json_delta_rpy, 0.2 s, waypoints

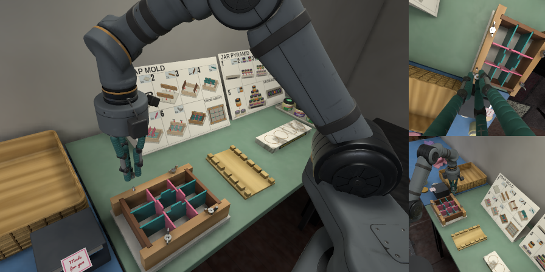R 549 50 134, 0 0 -100, -59 -81 0, 15. Base. Camera 163 255 539, 52 -64 -57, -74 -67 8

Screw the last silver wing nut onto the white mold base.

{"arm": {"position": {"x": -2.0, "y": -0.1, "z": -7.0}, "rotation": {"roll": 0.0, "pitch": 0.4, "yaw": 0.4}, "grip": 0.00}}
